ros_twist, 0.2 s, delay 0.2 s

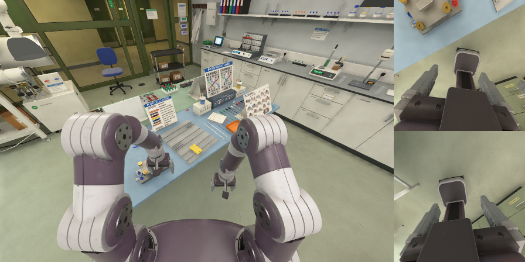R 321 -139 155, 0 0 -100, 0 -100 0, 94. L 377 173 245, 0 0 -100, 0 -100 0, 94. Base. Camera 25 -1 862, 72 -1 -69, -1 -100 0

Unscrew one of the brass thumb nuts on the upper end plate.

right_twist: {linear: {x: -0.009, y: 0.006, z: 0.004}, angular: {x: 0.00, y: 0.00, z: 0.00}}
right_gripper: {position: 0.094}
left_twist: {linear: {x: -0.009, y: 0.007, z: 0.002}, angular: {x: 0.00, y: 0.00, z: 0.00}}
left_gripper: {position: 0.094}
cmd_vel: {linear: {x: 0.041, y: -0.030}, angular: {z: 0.13}}
